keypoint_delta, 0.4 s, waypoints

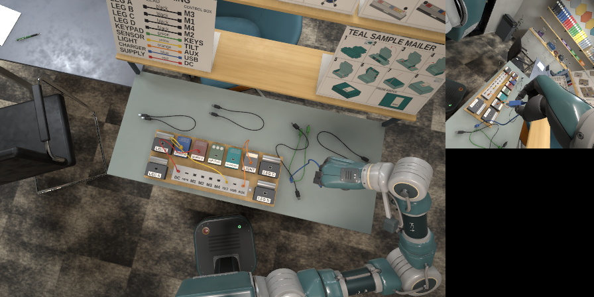R 268 782 42, -7 100 5, -99 -8 12, 0, tips 11 38 123, 17 58 125, 7 45 62, -10 43 56, -22 42 51. Base. Camera 2155, -1 99 16, 100 1 0

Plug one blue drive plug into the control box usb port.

R477379504517496536520495548t508527488i504472486m500500500r500500500l501499501 B500500500
